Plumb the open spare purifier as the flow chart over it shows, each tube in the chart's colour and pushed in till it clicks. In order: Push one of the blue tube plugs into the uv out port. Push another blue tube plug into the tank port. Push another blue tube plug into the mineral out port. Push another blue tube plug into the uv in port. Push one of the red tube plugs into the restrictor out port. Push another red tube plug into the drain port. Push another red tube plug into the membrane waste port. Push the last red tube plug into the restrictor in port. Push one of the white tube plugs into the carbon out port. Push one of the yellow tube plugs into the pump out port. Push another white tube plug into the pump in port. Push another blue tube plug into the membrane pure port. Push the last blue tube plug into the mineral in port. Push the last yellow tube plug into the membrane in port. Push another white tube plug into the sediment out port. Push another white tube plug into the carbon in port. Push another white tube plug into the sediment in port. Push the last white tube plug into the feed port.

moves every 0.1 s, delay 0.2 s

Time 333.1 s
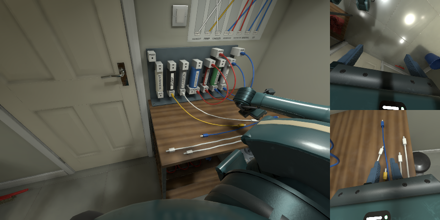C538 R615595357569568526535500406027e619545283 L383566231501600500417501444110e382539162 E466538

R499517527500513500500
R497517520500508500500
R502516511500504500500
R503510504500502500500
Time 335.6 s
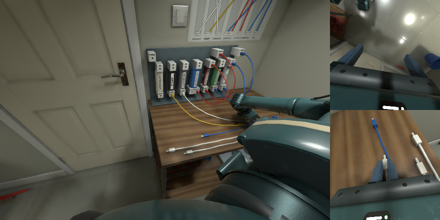C538 R630613370574567508511500401014e613545301 L383566231501600500417501444110e382539162 E466538

R489482501500499501500
R481474500500494500500
R473471500500489500500e506503486
R466471501500485500500
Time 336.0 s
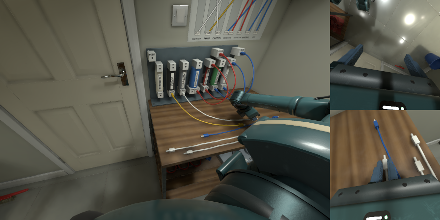C538 R626607370573567511515500401014e614544299 L383566231501600500417501444110e382539161 E466538

R463473502500483500500
R461474502500482499500
R461475502500482499500
R460476502500482500500
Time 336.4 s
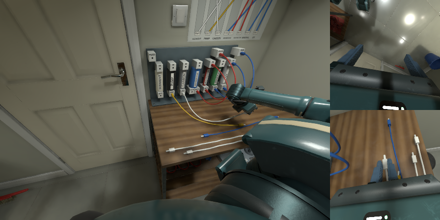C538 R610595370568567529539500408014e616545294 L383566231501600500417501444110e382539162 E466538

R458477502500482500500
R458478502500482500500
R458478503500482500500e498503505
R459478503500482501500
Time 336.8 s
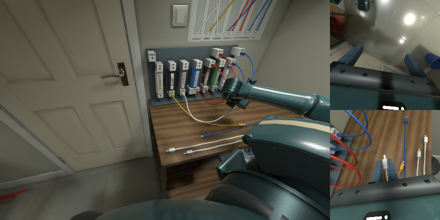C538 R594586371560567544560500420014e616545294 L383566231501600500417501444110e382539162 E466538

R457478503500481500500
R457479502500481500500
R457479502500481500500
R458480503500482500500
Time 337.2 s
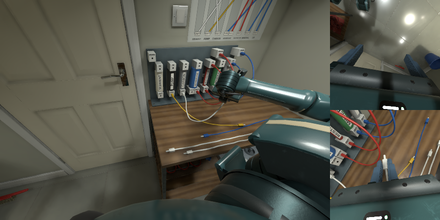C538 R574575372543567561581500442014e614545299 L383566231501600500417501444110e382539161 E466538

R457479504500482500500
R457479504500482501500
R458479504500481501500
R458480504500481500500
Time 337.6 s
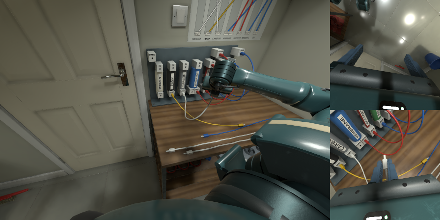C538 R555566373525567570594500466014e610543306 L383566231501600500417501444110e382539161 E466538

R458480505500482500500
R456479507500481500500
R458480508500482500500
R458480511500481501500
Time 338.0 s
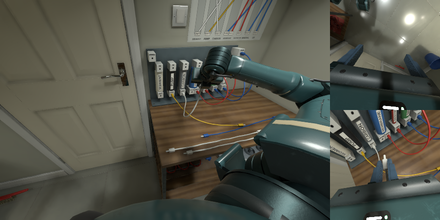C538 R540559375508567574599500489014e606541312 L383566231501600500417501444110e382539161 E466538

R460482515500482501500
R467486526500483501500
R475493536501485500500
R483500544501491500500e485493512
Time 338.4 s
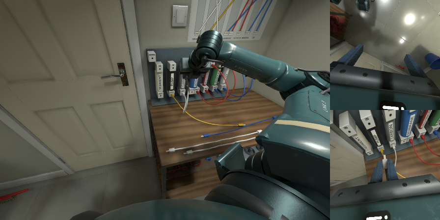C538 R520550382486567572598500519014e597537322 L383566231501600500417501444110e382539161 E466538

R487505547
R491505544
R493506537500500500500
R495504528
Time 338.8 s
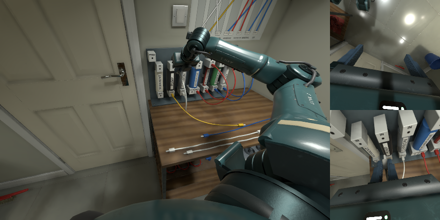C538 R514551401480567571596500527014e589535328 L383566231501600500417501444110e382539161 E466538

R497502519
R499501509
hold
hold
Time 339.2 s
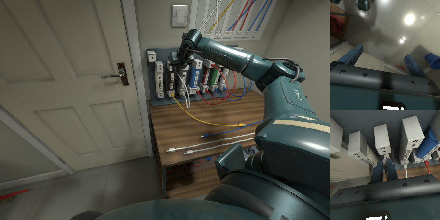C538 R512552410480567571596500527014e584534331 L383566231501600500417501444110e382539161 E466538

R500500502
R500500505
R499500506
R498500507
R498500508
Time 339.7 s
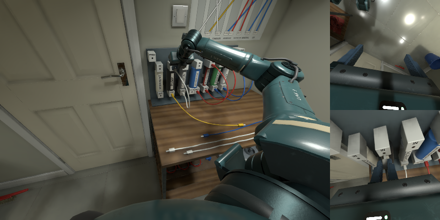C538 R512552411480567571596500527014e583534331 L383566231501600500417501444110e382539161 E466538

R498501509501501501500
hold
R499500505501500500500
hold
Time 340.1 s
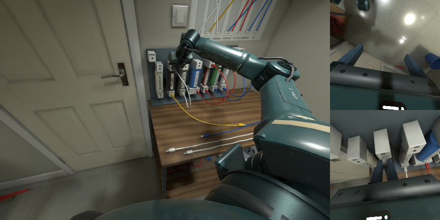C538 R511552414480567572596500527014e582534333 L383566231501600500417501444110e382539162 E466538

hold
R499501507
R498501511
R497501512502500501500
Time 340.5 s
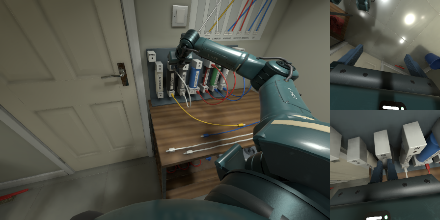C538 R511552414480567571596500527014e581534333 L383566231501600500417501444110e382539162 E466538

R497501513
R497501514
hold
R497500511502500500500
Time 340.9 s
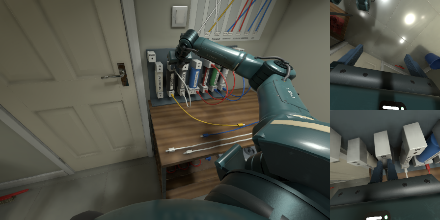C538 R511552416480568571596500527014e580534334 L383566231500600501417501444110e382539162 E466538

R497500512
R497500513502500501500
R497499513502500501500
R496499514502500501500
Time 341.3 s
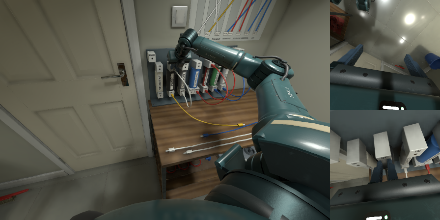C538 R511552416481569570596500527014e579534335 L383566231500600501417501444110e382539162 E466538

hold
R496499514503500501500
R496499513
R498500506506499502500
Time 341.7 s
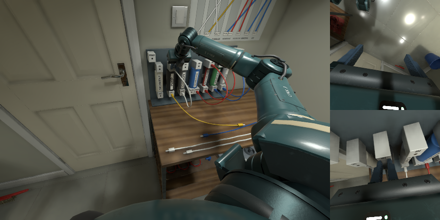C538 R511552417481571568596500526014e577533335 L383566231500600501417501444110e382539162 E466538

R500500498507499502500
R500500496
R500500497502500500500
hold
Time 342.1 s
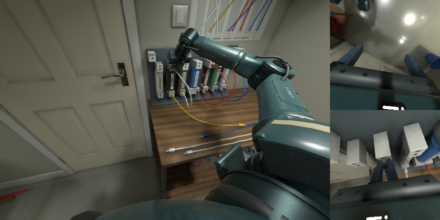C538 R511552415480567571596500527014e581534333 L383566231501600500417501444110e382539161 E466538

hold
R500500498500499500513
R500499498
R502493492
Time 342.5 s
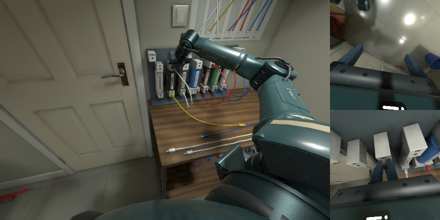C538 R511552415480567572596500526014e581534333 L383566231501600500417501444110e382539161 E466538

R504487484
R507487474500497500500
R511493465500493500500
R519506463500488500500
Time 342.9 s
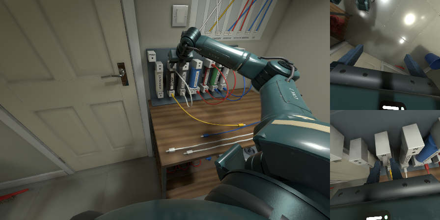C538 R512548410479567572596500528027e585534331 L383566231501600500417501444110e382539161 E466538

R523517464500484500500
R526524465499481500500
R526527466499481500500
R526528467500481500500
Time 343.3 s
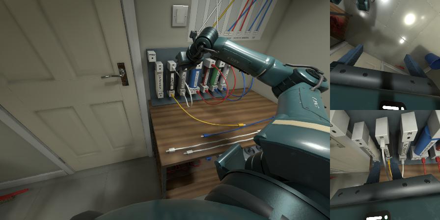C538 R520552395466566567589500545027e601539317 L383566231501600500417501444110e382539161 E466538

R526528467500481499500e528514455
R527528467500480499500e523514456
R526528468500480500500e518515459
R526528468500481500500
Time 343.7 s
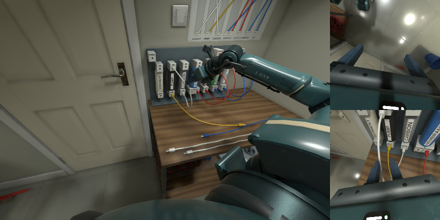C538 R530562382451567556575500566027e612543303 L383566231501600500417501444110e382539162 E466538

R526529468500481499500
R526530468500480499500
R525530469499480500500e505515471
R525530469500480500500
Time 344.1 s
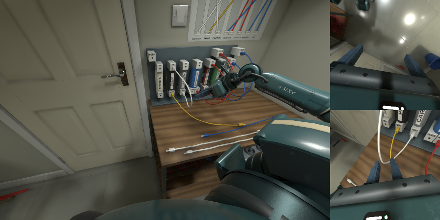C538 R542574368438567540554500584027e619549285 L383566231501600500417501444110e382539161 E466538

R525530469500481499500
R524531469500481499500
R522531470500481499500e500509486
R519529474500483499500e499509491
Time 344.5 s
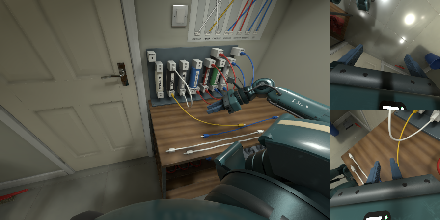C538 R554589353428567518525500597027e620555272 L383566231501600500417501444110e382539161 E466538

R515528478500486499500
R509524484500491500500
R503519490500495500500
R500510495
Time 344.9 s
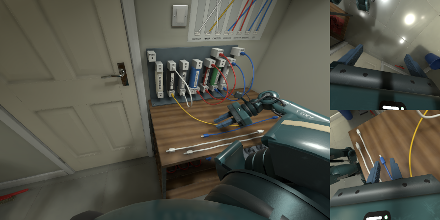C538 R561601343426567502502500600027e620558269 L383566231501600500417501444110e382539161 E466538

R500503498
hold
hold
hold
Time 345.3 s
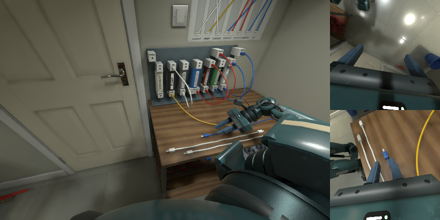C538 R561605341426567500500500600027e620558268 L383566231501600500417501444110e382539161 E466538

hold
R500500501
R499500501
hold
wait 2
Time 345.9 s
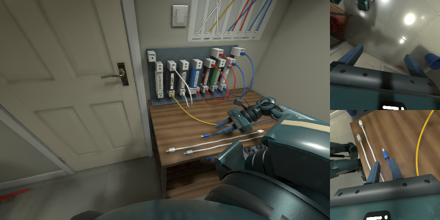C538 R561605341426567500500500600027e620558269 L383566231501600500417501444110e382539161 E466538

R491505500500499500500
R482512501
R478518501500499500500
R479520501
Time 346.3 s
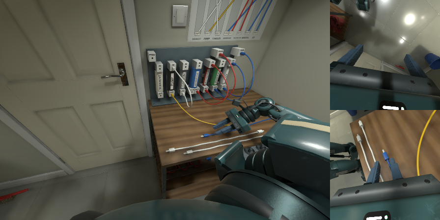C538 R559606341426567499499500600027e620558269 L383566231501600500417501444110e382539161 E466538

R485518501e498505509
R492514500
R497508500
hold
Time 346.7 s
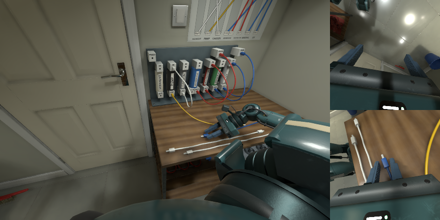C538 R551614341426567499498500600027e619559274 L383566231501600500417501444110e382539161 E466538

hold
R500501500500500500473
hold
hold
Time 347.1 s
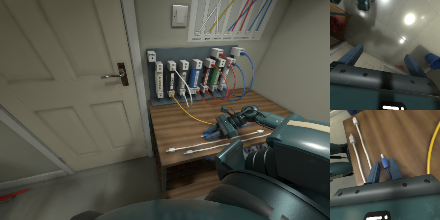C538 R551615341426567499498500600027e619559275 L383566231501600500417501444110e382539162 E466538

hold
hold
hold
R501490500
R503479500500502500500
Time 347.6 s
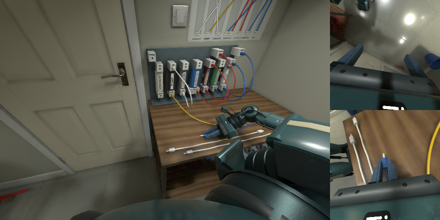C538 R551615341426567499498500600014e619559274 L383566231501600500417501444110e382539162 E466538

R503473501500507500500
R502473503500513500500
R500474505500517500500e501499480
R498477506500518501500
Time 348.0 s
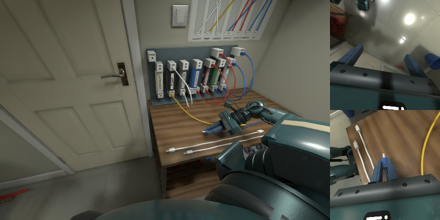C538 R552605342426567507509500600014e620557269 L383566231501600500417501444110e382539161 E466538

R497479509500519501500
R497481513500519500500
R498484516500519500500
R500486519500519500500e501492501
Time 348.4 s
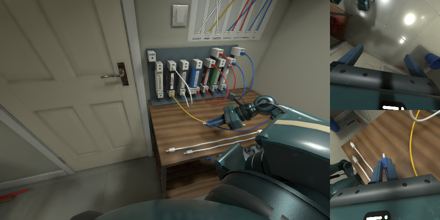C538 R551596345430567524532500595014e620556264 L383566231501600500417501444110e382539162 E466538

R503488521500519500500
R504490522500519501500
R504492522500519501500
R505493522500519500500e501491510
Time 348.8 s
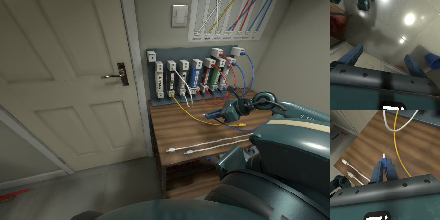C538 R551591353439567543557500582014e621552264 L383566231500600500417501444110e382539161 E466538

R506494523500520500500e500494513
R505495523499520500500
R504495523499520500500
R504497523500519500500
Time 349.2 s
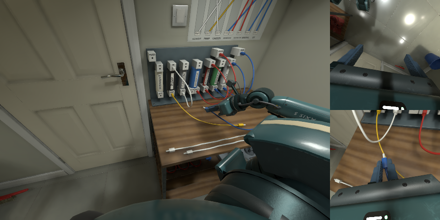C538 R553587364456567559580500560014e621547270 L383566231501600500417501444110e382539161 E466538

R503498524500520500500
R502498526500519500500
R500499535500516501500
R498501544500511501500
